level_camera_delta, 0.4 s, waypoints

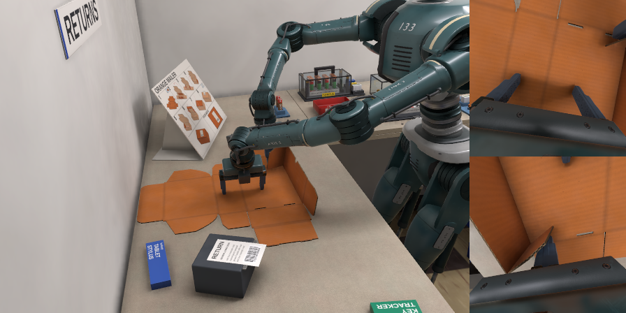R 63 647 1325, 6 100 0, -99 6 -13, 0. L -29 664 1189, -5 91 42, 99 0 11, 104. Base. Camera 681, -3 43 90, 100 8 0

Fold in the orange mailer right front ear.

R528502471503500482501 L504515502499501500501 B500500500
